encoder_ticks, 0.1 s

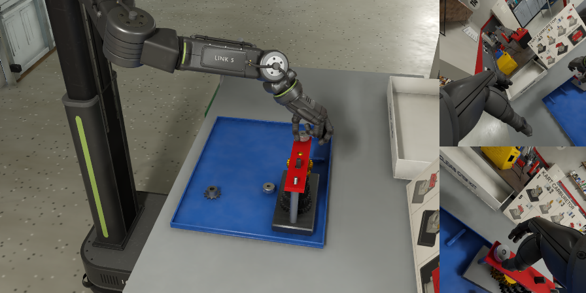R joints 62 55 -80 79 52 -43 41, 616 -347 150, 0 0 -100, 100 -5 0, 41, tips 8 11 104, 20 64 105, 5 64 105, -8 34 56, -18 33 51. L joints 135 0 -112 88 -81 68 -95, 502 -100 485, 0 0 -100, -100 0 0, 81, tips 13 10 103, 18 -89 104, 3 -90 105, -11 -90 102, -24 -88 86. Torso joints 886. Base. Camera 645 -1301 797, -20 79 -58, 97 22 -4
2753,2669,1135,2945,2639,1562,2513,41,8,11,104,20,64,105,5,64,105,-8,34,56,-18,33,51,3584,2045,769,3049,1131,2822,965,81,13,10,103,18,-89,104,3,-90,105,-11,-90,102,-24,-88,86,886,0,0,2048

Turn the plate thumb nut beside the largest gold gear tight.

2748,2651,1139,2976,2593,1533,2569,38,13,14,105,20,64,105,5,64,105,-8,34,56,-18,32,50,3584,2047,768,3051,1131,2822,965,81,13,10,103,18,-89,104,3,-90,105,-11,-90,102,-24,-88,86,886,0,0,2048
